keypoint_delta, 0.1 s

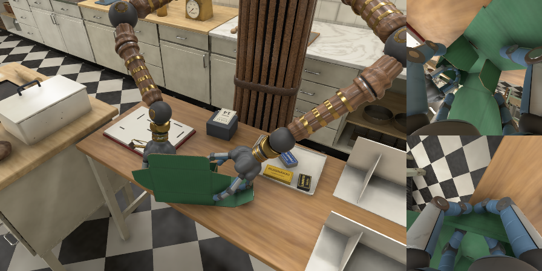R -197 830 705, -9 93 -35, 78 29 56, 15, tips 0 -20 174, 16 -4 172, -3 15 172, -17 1 172. L 34 788 682, -72 70 5, 69 72 -10, 146, tips 0 80 178, 86 0 179, 0 -86 179, -86 0 179. Base. Camera 863, -2 65 76, 100 3 0

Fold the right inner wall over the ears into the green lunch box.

R499501499504502503497499498t500502499i495504498m504495498r504499499 L505509500529535494466461506t500551487i505499500m500494500r493499500 B500500500
